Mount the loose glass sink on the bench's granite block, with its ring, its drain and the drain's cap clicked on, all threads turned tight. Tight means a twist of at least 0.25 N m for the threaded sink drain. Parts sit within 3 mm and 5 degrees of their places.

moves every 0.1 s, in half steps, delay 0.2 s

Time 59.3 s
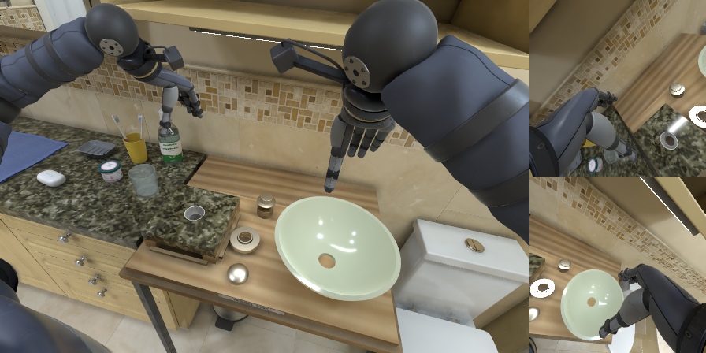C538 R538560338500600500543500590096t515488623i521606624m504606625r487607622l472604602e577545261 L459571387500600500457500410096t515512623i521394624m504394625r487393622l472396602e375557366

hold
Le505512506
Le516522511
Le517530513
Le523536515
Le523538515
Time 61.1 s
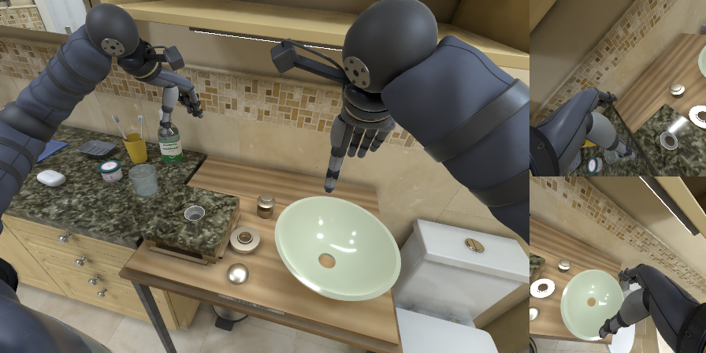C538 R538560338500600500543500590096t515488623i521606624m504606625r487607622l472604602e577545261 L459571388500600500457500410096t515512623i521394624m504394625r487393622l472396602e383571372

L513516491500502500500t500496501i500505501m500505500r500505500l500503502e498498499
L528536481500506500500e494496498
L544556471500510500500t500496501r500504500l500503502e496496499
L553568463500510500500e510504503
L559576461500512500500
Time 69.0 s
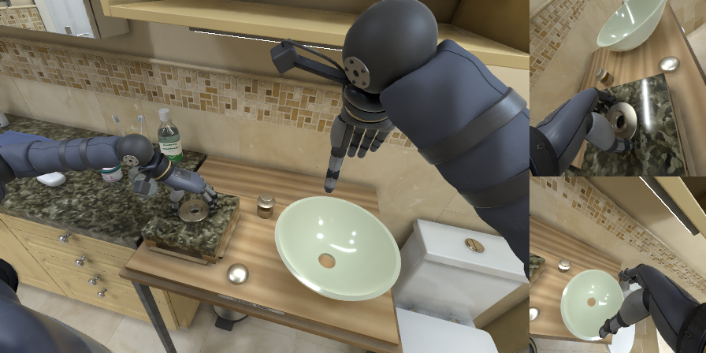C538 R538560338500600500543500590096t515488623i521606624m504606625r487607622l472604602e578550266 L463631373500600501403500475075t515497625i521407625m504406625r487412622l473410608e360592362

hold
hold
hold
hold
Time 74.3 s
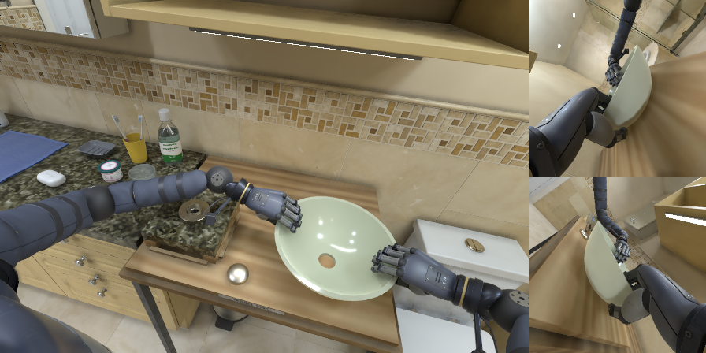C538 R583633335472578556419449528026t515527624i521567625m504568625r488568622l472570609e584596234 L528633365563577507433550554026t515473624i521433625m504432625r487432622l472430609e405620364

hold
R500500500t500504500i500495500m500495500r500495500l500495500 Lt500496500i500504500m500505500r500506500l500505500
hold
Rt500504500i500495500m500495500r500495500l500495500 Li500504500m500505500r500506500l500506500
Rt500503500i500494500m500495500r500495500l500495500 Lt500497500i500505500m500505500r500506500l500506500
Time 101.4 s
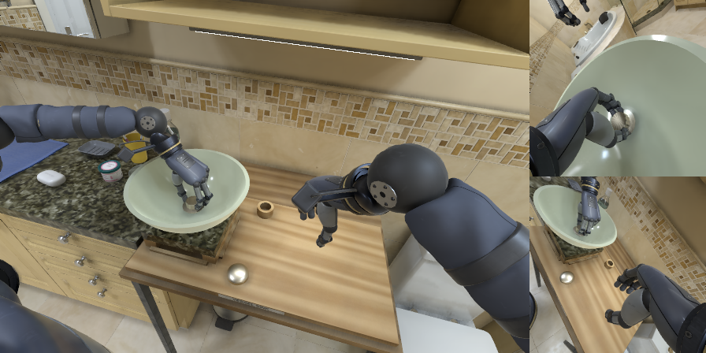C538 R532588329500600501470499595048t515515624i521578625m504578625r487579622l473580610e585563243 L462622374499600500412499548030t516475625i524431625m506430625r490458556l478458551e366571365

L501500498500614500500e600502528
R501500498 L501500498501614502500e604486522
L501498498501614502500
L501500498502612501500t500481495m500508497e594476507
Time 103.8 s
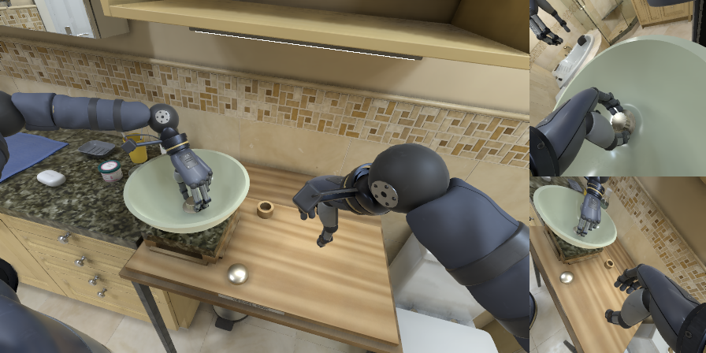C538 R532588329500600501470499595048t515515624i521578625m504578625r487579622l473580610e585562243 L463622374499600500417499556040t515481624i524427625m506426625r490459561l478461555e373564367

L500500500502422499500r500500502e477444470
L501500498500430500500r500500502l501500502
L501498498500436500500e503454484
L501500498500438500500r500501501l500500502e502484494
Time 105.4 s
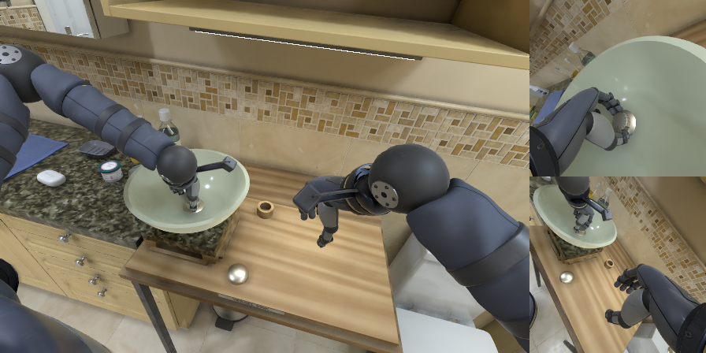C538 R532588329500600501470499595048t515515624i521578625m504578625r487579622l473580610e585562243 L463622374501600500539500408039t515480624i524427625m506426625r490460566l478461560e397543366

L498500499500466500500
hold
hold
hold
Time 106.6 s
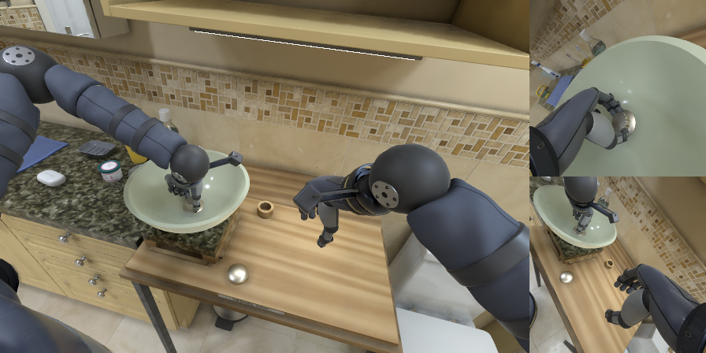C538 R532588329500600501470499595048t515515624i521578625m504578625r487579622l473580610e585562243 L463622374500600499539500408031t516476624i524431625m506430625r490460565l479461559e403543366

L498500499501614498500m500520492r500500497e380526483
L500500500500612500500t502463485i497518494m500519492r500500497l500500498
L500500500501600498500t501467488i497516496m500517494r500500497l500500498e407528475
L500500500499588498500t500472491i497513497m500514495l500500498e434516476
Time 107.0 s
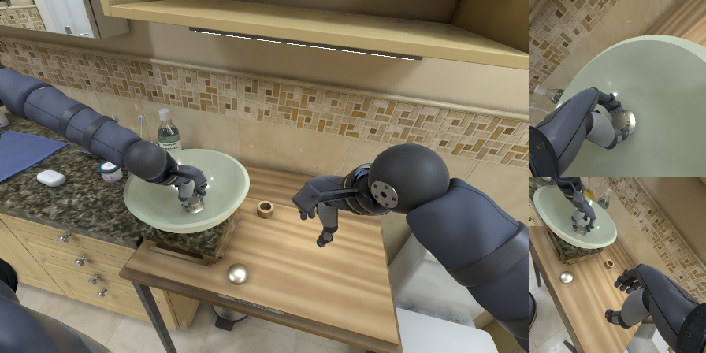C538 R532588329500600501470499595048t515515624i521578625m504578625r487579622l473580610e585562243 L463622374500600499469499405029t517475624i525432625m506431625r490460562l479461556e380546364

L500500500498580499500t500476493i498511497m500512496r500499497l500499498
L499500502500574500500t500480494i498510497m500511496l500499498
L499500502501570498500t499485496i499507498m500508497r500499498e475536499
L499500502501570498500t499488497i499505499m500507498r500499498l500499499e483560509
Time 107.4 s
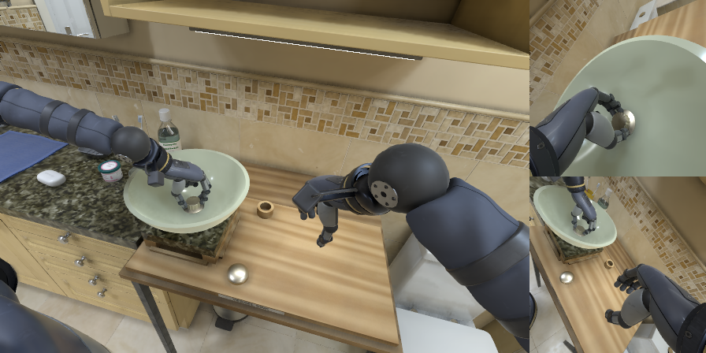C538 R532588329500600501470499595048t515515624i521578625m504578625r487579622l473580610e585562243 L463622374499600499413499451030t516476624i524432625m506431625r490459558l479460553e365550360

L499500502501572498500t499484496i499507498m500509497l500499499e489578517
L500500500501576498500t500478494i499510498m500511496r499498499l500499499e504580522
L500500500500580500500t501473492i498512497m500514495e520572525
L500500500500594500500t501472491i498513497
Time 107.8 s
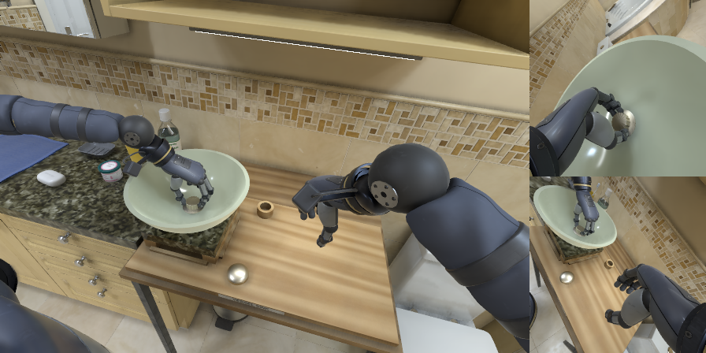C538 R532588329500600501470499595048t515515624i521578625m504578625r487579622l473580610e585562243 L463622374500600499400500500030t516476624i524432625m506431625r490458556l478459551e361561361

L500502500500608500500i498513496
L502502501500614500500t500474492
L502500501500614500500t500475492i498512496
L500500500500614500500t500476493i498511497m500513496e600504528
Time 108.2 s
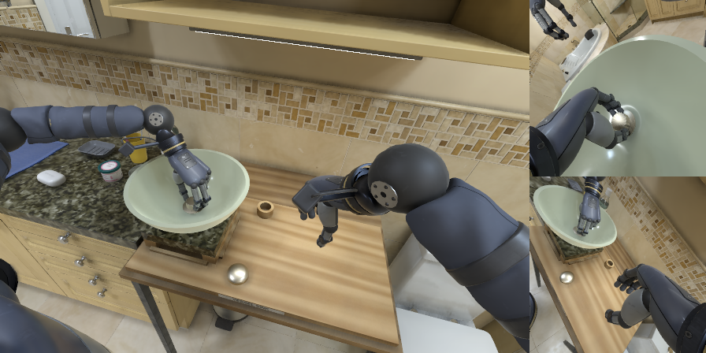C538 R532588329500600501470499595048t515515624i521578625m504578625r487579622l473580610e585562243 L463622374500600500424501565029t516476624i524432625m506431625r489457556l478458551e370573367

L501502498500616500500t500477493i499510497m500512496e603488520
L501500498501616502500
L502500499501612502500t499478494i499509498m500511496e596478507
L501500498501598502500t499479494e579458500
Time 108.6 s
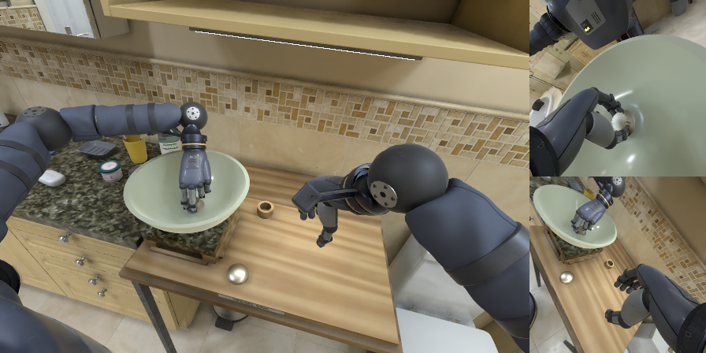C538 R532588329500600501470499595048t515515624i521578625m504578625r487579622l473580610e585563243 L463622374501600499496501600030t516476624i524432625m506431625r489457556l478458551e389574373

L501500498501580502500e558448494
L501500498501548502500t499480494m500510496
Li498508498
hold
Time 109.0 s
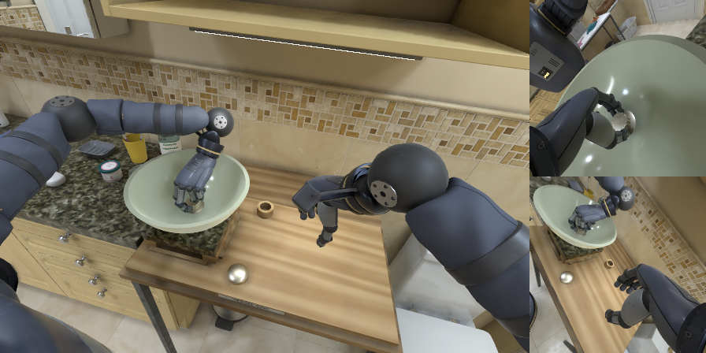C538 R532588329500600501470499595048t515515624i521578625m504578625r487579622l473580610e585562243 L463622374500600499557501582030t516476624i525432625m506431625r489457556l478458551e405567374

Lt499478494i498509497m499511496
Lt499482495i499507498m499509497
L501500498502496501500t500494499i500502500m500503499
L501500498502492501500t500501500i500499500m501499500e496494499
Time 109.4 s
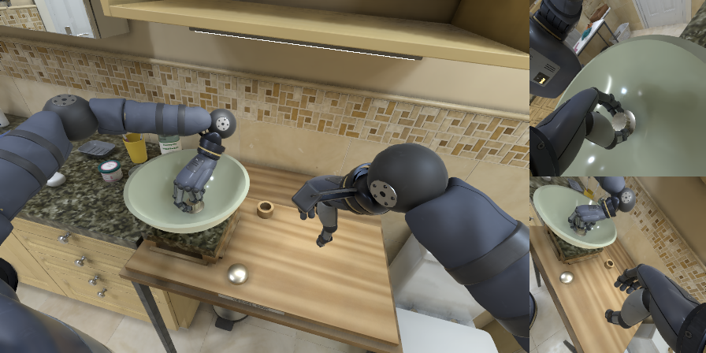C538 R532588329500600501470499595048t515515624i521578625m504578625r487579622l473580610e585562243 L463623374500600499559501580030t516476624i524432625m506431625r489457556l478458551e406566373

L501500498501480502500t500502500i500498500m501498500e490496499
L501500498501462502500t500503500i500497500m500497500
L498500499502432501500i500497500m500497500e456504502
L498502501502404501500e432498497
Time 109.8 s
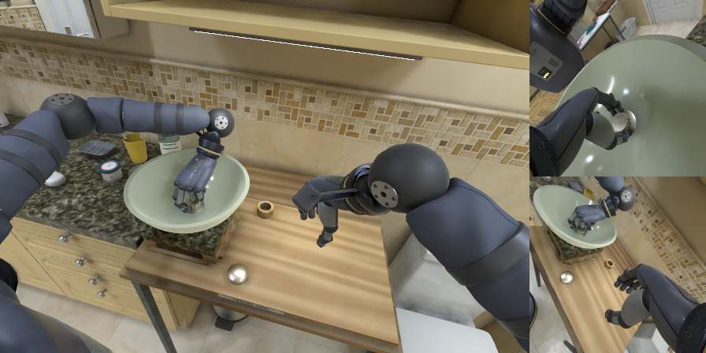C538 R532588329500600501470499595048t515515624i521578625m504578625r487579622l473580610e585562243 L463622374500600499550501586035t516479624i525430625m507429625r489457556l478458551e405566373

L496500501500390500500
L498498499500386500500i499499500r500502504l501501504e402496486
L500498500500386500500t499500500r500501503l500501503
L501498498500386500500r500502506l501502506e404490474
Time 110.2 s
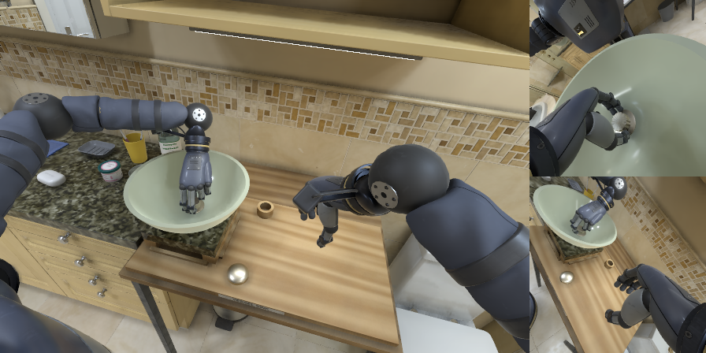C538 R532589329500600501470499595048t515515624i521578625m504578625r487579622l473580610e585563243 L463623374500600500494500600039t516481624i525428625m507427625r489457556l478458551e393566373

L501500498500386500500i500499500r500500504l500501503
L500500500500390500500r500500504l500500503e418472461
L498500499501402498500r500500502l500500502
L501498498501414498500r500500502l501501502e460454467
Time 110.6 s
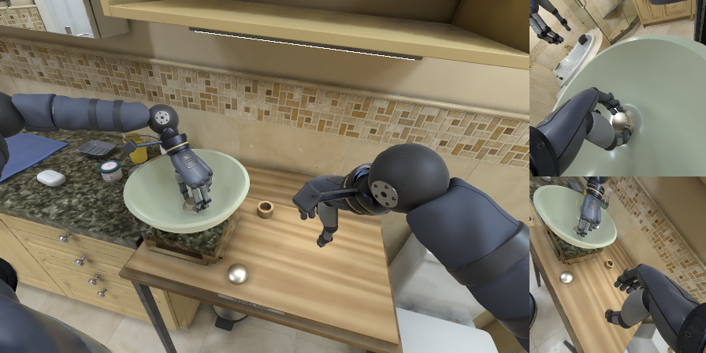C538 R532588329500600501470499595048t515515624i521578625m504578625r487579622l473580610e585562243 L463623374499600500422499563039t515481624i524427625m507427625r490459562l478461556e373564368

L501498498500422500500r500500502l501500501
L500498500500430500500l501500501
L501500498500434500500r500501501e503456484
L501500498500436500500e504482495
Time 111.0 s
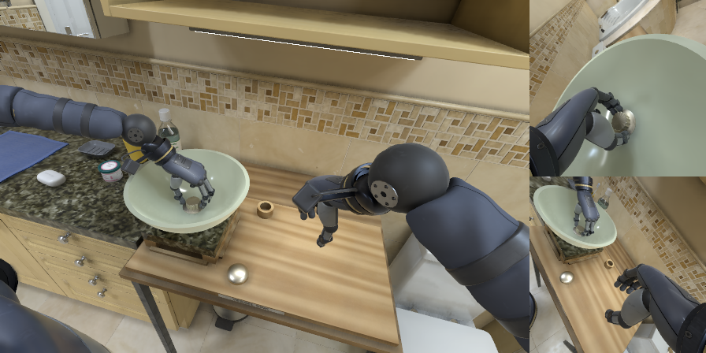C538 R532588329500600501470499595048t515515624i521578625m504578625r487579622l473580610e585562243 L463623374500600499400500496039t515481624i524426625m507427625r490459565l479461559e364555361

L500500500499434502500e504512507
L501500502500428500500e509530517
L501500502500422500500e522536525
L501500502500412500500e545530532
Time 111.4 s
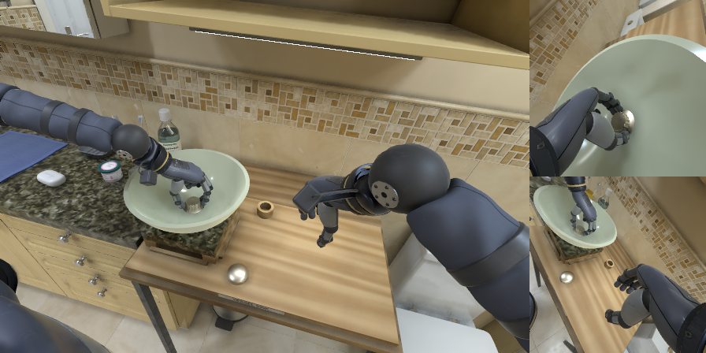C538 R532588329500600501470499595048t515515624i521578625m504578625r487579622l473580610e585562243 L463623374499600499413499450039t515481624i524426625m507427625r490460566l479461559e364551359

L501500502500398500500
L502498501502390501500
L502498499501386502500e622468526
L502500501499386502500e623466515
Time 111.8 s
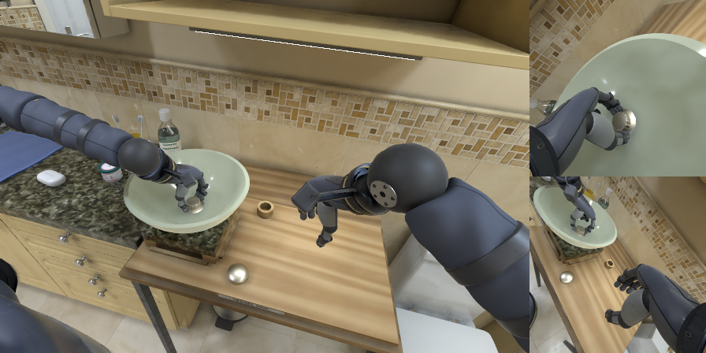C538 R532588329500600501470499595048t515515624i521578625m504578625r487579622l473580610e585562243 L463623374501600499464499407039t515481624i524426625m507427625r490460566l479461559e373557366

L499500502499386502500
L498500499499396502500e593488503
L499502498499414504500e578470490
L498500499499444502500e553464484
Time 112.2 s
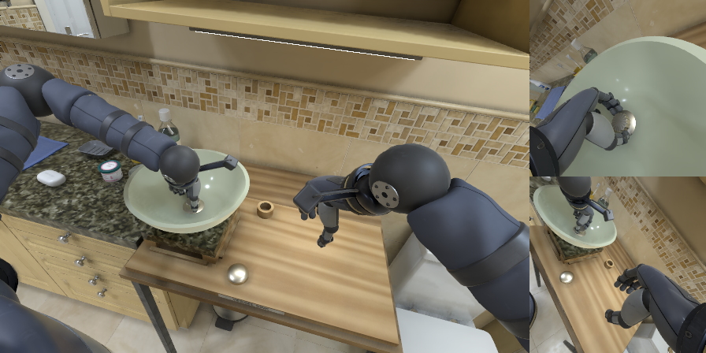C538 R532588329500600501470499595048t515515624i521578625m504578625r487579622l473580610e585562243 L463622375501600500534499406039t515481624i524426625m507427625r490460566l479461559e396552370

L500498500500474500500
hold
hold
Lt500499500m499501500
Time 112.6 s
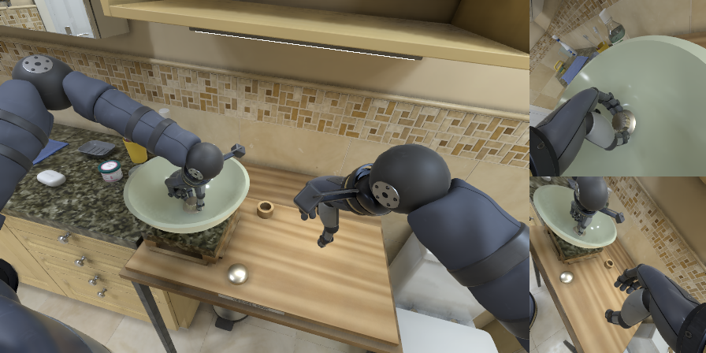C538 R532588329500600501470499595048t515515624i521578625m504578625r487579622l473580610e585562243 L463622374500600500571500429039t515481624i524426625m507427625r490460566l479461559e407547368

L500500500500504500500t500495500i500505500m499505500
L501500498500510500500m500505500
L501500498500522500500t500496500i500505500m500505500
L498500499500538500500t500493499m500504499
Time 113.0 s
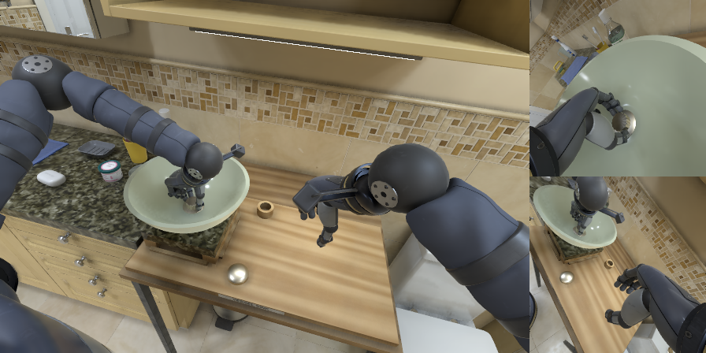C538 R532588329500600501470499595048t515515624i521578625m504578625r487579622l473580610e585562243 L463623374500600500570500428035t515479624i524429625m506429625r490460566l479461559e407547368

L498500499500568500500t501477493i498511497m500512495r500500498l500500498
L500502500500596500500t503463485i498518494m499518492r500500497e422496496
L500500500500610500500t503463485i498518494l501500497
L498500499498612499500t503464486m500518493r500500497e385516487
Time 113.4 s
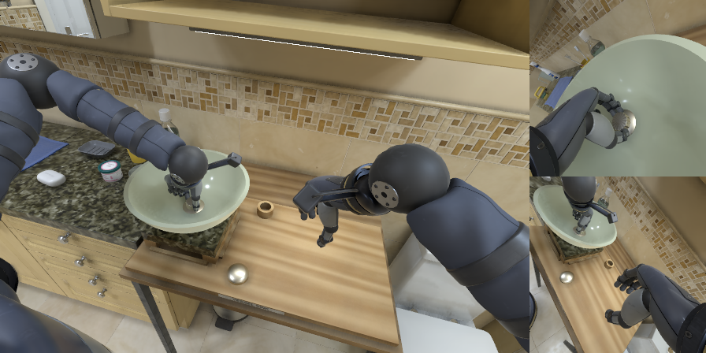C538 R532588329500600501470499595048t515515624i521578625m504578625r487579622l473580610e585562243 L463623374500600500538500407030t516476624i523431625m506431625r490460565l479461558e401546368

L498500499498612499500t502467487m500517493r500500497l501499498
L498500499501610498500t501470489i498515495m500516494l501499498e386534475
L498500499501602498500t500474491i498513496m500513495r500500497l500500498e406526472
L498500499500590500500t500477493i498512497m501512496l500500498e435512474
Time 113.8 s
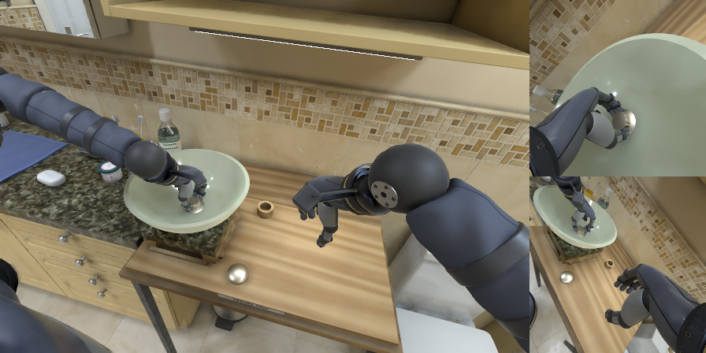C538 R532588329500600501470499595048t515515624i521578625m504578625r487579622l473580610e585562243 L463623374499600499468499405029t516475624i524431625m506431625r490460561l479461556e379549365

L500500500498582499500t499480494i498511497m500511496r500499497l500500498
L500500500498576499500t499481495i498511498l500499498
L500500500499572498500t500482495i498510498m500511497r500499498e479534500
L500500500501572498500t500481495r500499499l500499499e489552509
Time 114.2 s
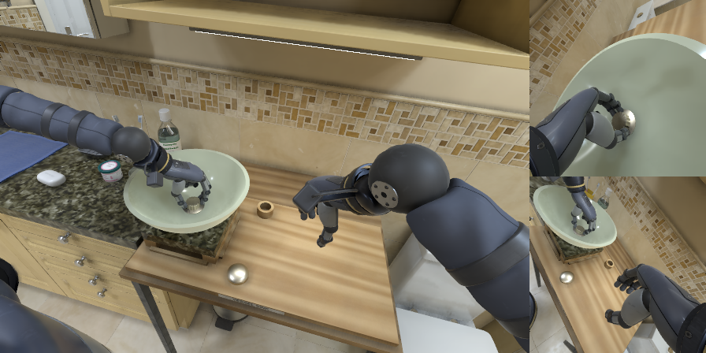C538 R532588329500600501470499595048t515515624i521578625m504578625r487579622l473580610e585562243 L463623374499600499412499453030t516476624i524431625m506431625r490459558l479460553e364553360

L498500499500576500500t500479494l500499499e499568516
L498500499500580500500e512574522
L498500499500586500500i499511497m500511496r500499499e529570527
L498500499500596500500
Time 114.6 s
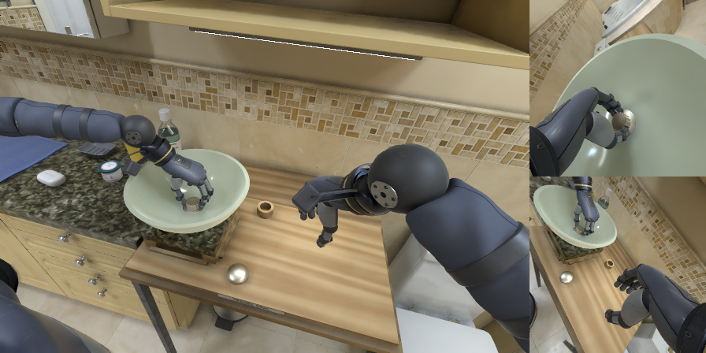C538 R532588329500600501470499595048t515515624i521578625m504578625r487579622l473580610e585562243 L463623374499600500400499505030t515476624i523431625m506431626r490458557l478459551e362563362

L498500499500606500500
L500500500501612498500e584510533
L500500500501612498500
L500500500500614500500t501477493m500512495r499499500e599498525
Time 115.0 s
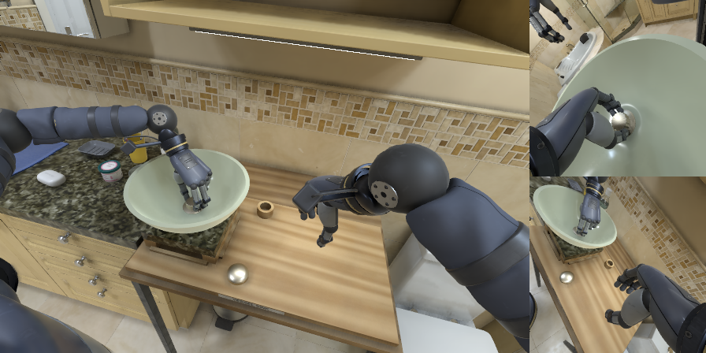C538 R532588329500600501470499595048t515515624i521578625m504578625r487579622l473580610e585562243 L463623374499600500421500561030t515476624i524431625m506431625r490458556l478458551e371574368

L500500500499614502500e604492520
L500500500502614501500e597486512
L500500500502610501500e587470503
L500500500502596501500m500512496e572450496
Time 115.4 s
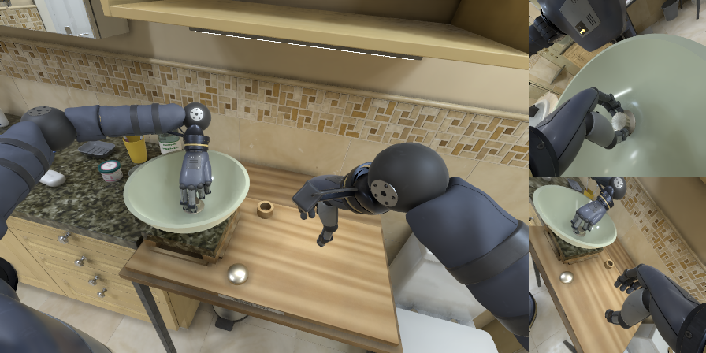C538 R532588329500600501470499595048t515515624i521578625m504578625r487579622l473580610e585562243 L463623374500600499502501600030t515476624i524431625m506431625r490457556l478458551e391574374

L500500500502574501500t501476493i498511497e555438491
L498500499502542501500
Lt500476493
hold
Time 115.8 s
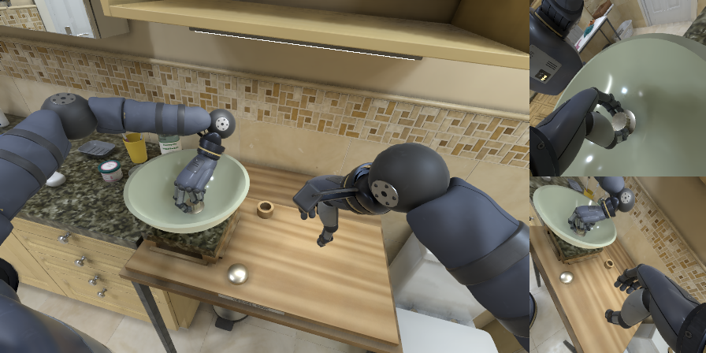C538 R532588329500600501470499595048t515515624i521578625m504578625r487579622l473580610e585562243 L463623374500600499560500580030t516476624i524431625m506431625r489457556l478458551e406566373

hold
hold
L498500499502496501500t500479494i499510497m500510496
L498500499500490500500t500490498i500504499m500505499
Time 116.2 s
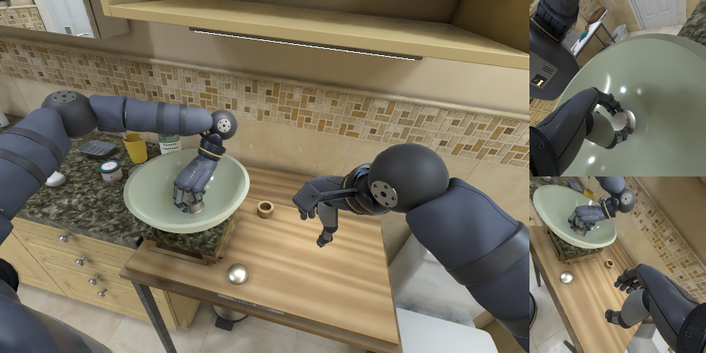C538 R532588329500600501470499595048t515515624i521578625m504578625r487579622l473580610e585562243 L463623374500600499562500579030t516476624i523431625m506431625r489457556l478458551e407564373

L498500499500478500500t500501500i500499500m500499500
L498500499500464500500t501502500i500498500m500498500e481498501
L498500499500434500500t501502500i499497500m500497500
L500500500500404500500t501502500i500496500m500497500e434502499
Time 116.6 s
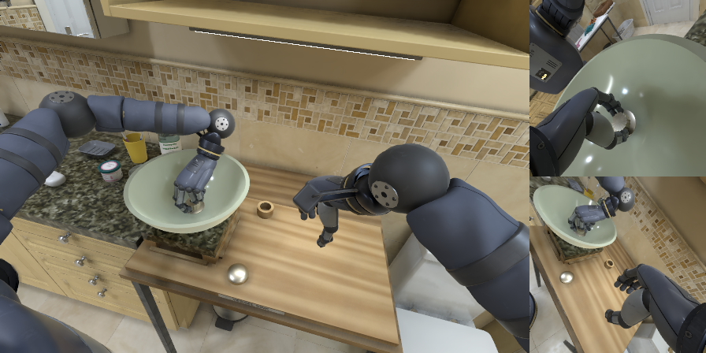C538 R532588329500600501470499595048t515515624i521578625m504578625r487579622l473580610e585562243 L463623374500600500552500585033t515478624i524431625m506430626r489457556l478458551e406564373

L498502499500388500500i500498500
L498500499500386500500m500498500e406492487
L498498499500386500500r500500503l500501501
L500498500500386500500r500502506l501502505e402490473
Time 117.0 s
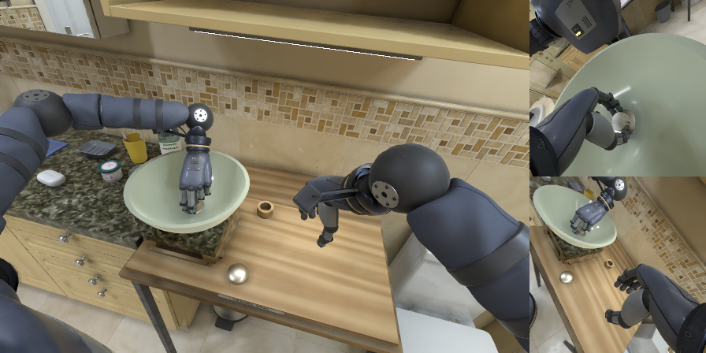C538 R532588329500600501470499595048t515515624i521578625m504578625r487579622l473580610e585562243 L463623374499600500486500599038t515480624i524427625m506427626r489457556l478458551e394565373

L501500498501386498500i500499500r500501504l501501504
L501500498501388498500r500502505l500501503e418472461
L500498500501400498500l501502503
L502498501501410498500r500502503
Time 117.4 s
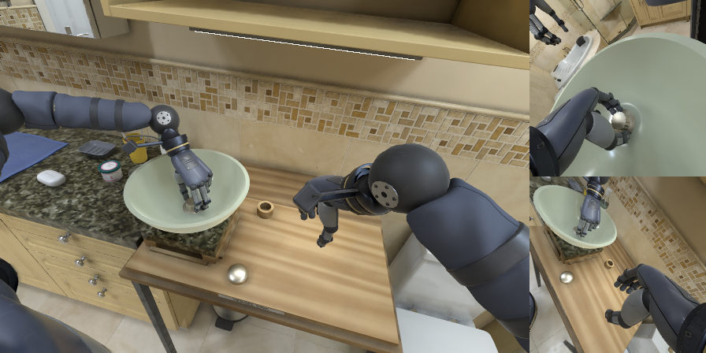C538 R532588329500600501470499595048t515515624i521578625m504578625r487579622l473580610e585562243 L463623374499600500418499557039t515481624i524427625m506426626r490458561l478460555e374562367

L502498499500420500500r500500502l501500502e484432468
L501498498500430500500r500500502
L500498500500440500500l500499501
L501500498500444500500l500500501e515454486
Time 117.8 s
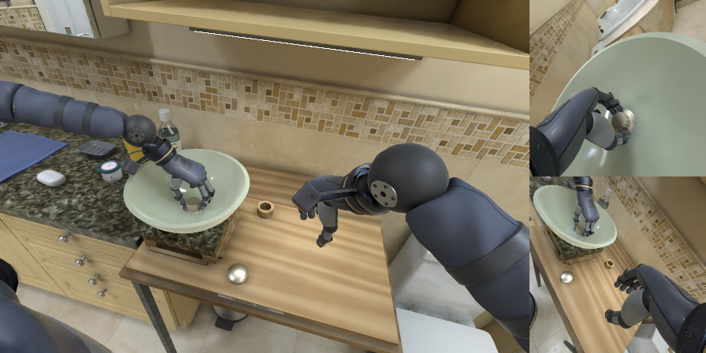C538 R532588329500600501470499595048t515515624i521578625m504578625r487579622l473580610e585562243 L463623374500600499400500503040t515481624i524426625m506426626r490460565l479462558e365552360

L501500498499442502500l500500501e509484497
L500502500500436500500e503514509
L501500502500432500500e504532520
L501498504500428500500e517540528
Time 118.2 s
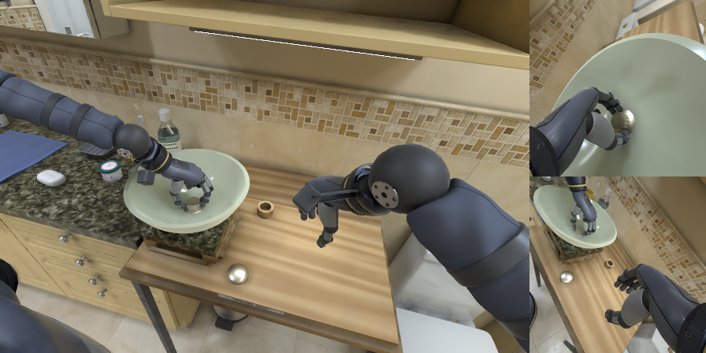C538 R532588329500600501470499595048t515515624i521578625m504578625r487579622l473580610e585562243 L463623374499600499410499456040t515481624i524426625m506426626r490460566l479461559e368542357

L501500502502412501500e544534536
L502500501502396501500
L502500501500388500500e609476526
L502498501500386500500
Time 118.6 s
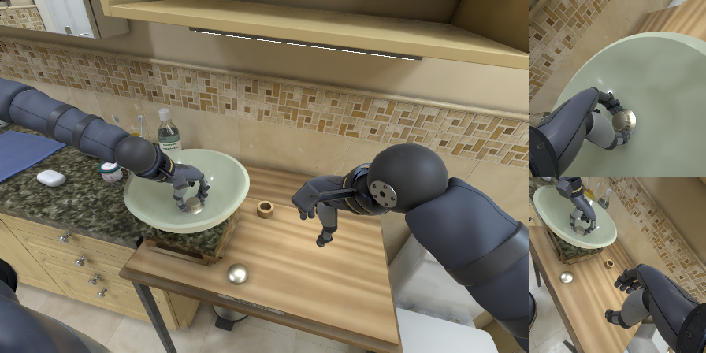C538 R532588329500600501470499595048t515515624i521578625m504578625r487579622l473580610e585562243 L463623374500600499450499413040t515481624i524426625m506426626r490460566l479461559e372549362

L500500500499386502500e620480510
L500502500499388502500e612480502
L498500499499398502500
L498500499499414502500e568498497
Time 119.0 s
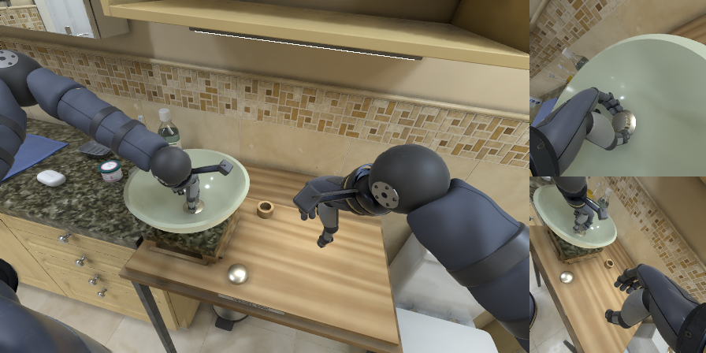C538 R532588329500600501470499595048t515515624i521578625m504578625r487579622l473580610e585562243 L463623374501600499530499405040t515481624i524426625m506426626r490460566l479461559e394545367

L498500499499450502500
L500500500499482502500
hold
hold
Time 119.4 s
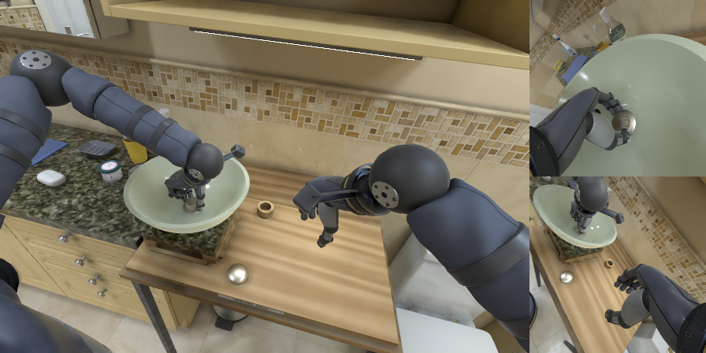C538 R532588329500600501470499595048t515515624i521578625m504578625r487579622l473580610e585562243 L463623374500600500572500431040t515481624i524426625m506426626r490460566l479461559e408544366

L500500500500504500500t500496500i500504500m500505500
L500500500500510500500t500495500
L500498500500522500500i500504500m500505500
L500498500500536500500t499501500i500504500m500504500
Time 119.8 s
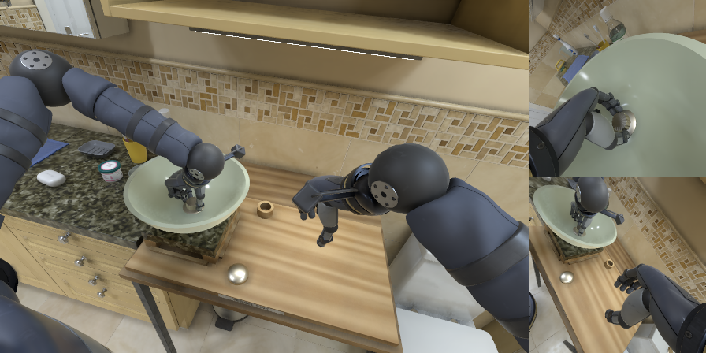C538 R532588329500600501470499595048t515515624i521578625m504578625r487579622l473580610e585562243 L463623374500600499571500430036t516479624i524428625m506428626r490460566l479461559e409544366

L500500500501568498500t500484496i499506498m500508497r500500499l500499499
L498502499501596498500t502468489i498513496m500515493r500500497l501499498e421496498
L498500499500610500500t504460483i498517494m500518491l501499497
L500500500500612500500t503462485m500517493r500500497e388514490
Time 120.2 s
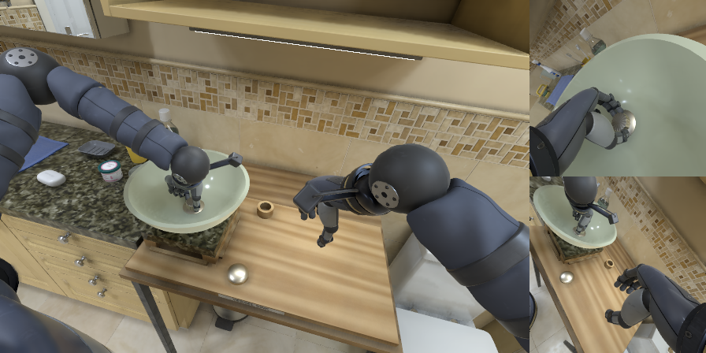C538 R532588329500600501470499595048t515515624i521578625m504578625r487579622l473580610e585562243 L463623374500600500540500408031t516477624i523431625m506432625r490460565l478461559e403544367

L500500500500614500500i498517495m499518493r500500497l500500498
L500500500501612498500t502465486m499517493r500500497l500500498e383532478
L500500500501600498500t501469489i498514496m500516494r500500497l500500498
L500500500500590500500t500473491i499512497m500514495r500499497l500499498
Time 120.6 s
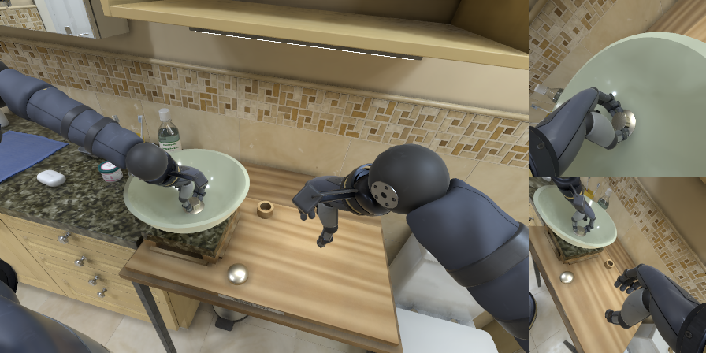C538 R532588329500600501470499595048t515515624i521578625m504578625r487579622l473580610e585562243 L463623374499600500470499405029t517476624i524432625m506432625r490460562l479460556e381546365

L500500500498582499500t499477493i499511497m500512496r500499497l500499498
L500500500498576499500t499481495i499509498m500510497l500499498
L500500500500572500500t499487497i499506499m501507498r500499498l500499498
L500500500501570498500t499487497i499505499e486546506
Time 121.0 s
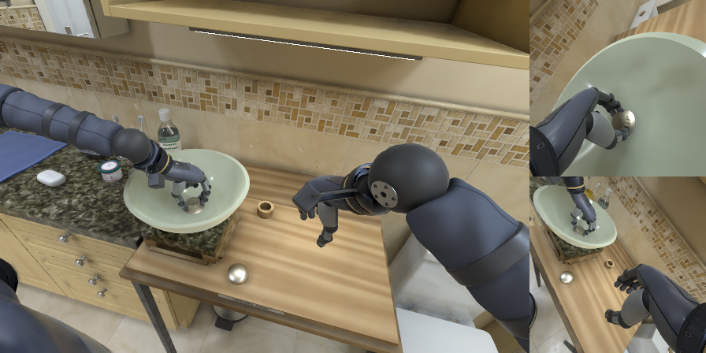C538 R532588329500600501470499595048t515515624i521578625m504578625r487579622l473580610e585562243 L463623374499600500413499451030t516476624i524431625m505431625r490459558l478459553e365552360

L500500500501572498500r500499499e487574515
L498500499501574498500t499483496i499506499m500508497r500499499e501576519
L498500499500578500500t500481495i499507498m500509496e518572524
L500500500502592501500t500479494i499509498m500511496r500499499
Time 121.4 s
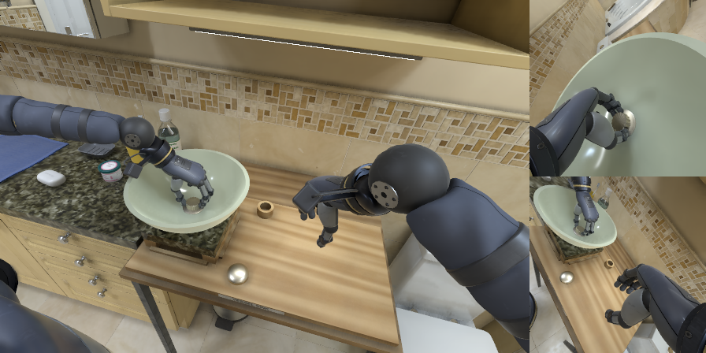C538 R532588329500600501470499595048t515515624i521578625m504578625r487579622l473580610e585562243 L463623374500600500400500500031t516477624i524431625m506431625r490458556l478458551e362561361

L500500500500606500500t500481495m500511496
L500500500500612500500t500480495
L500500500500614500500i498509498
L498500499500614500500t500479494m499512496e596502526
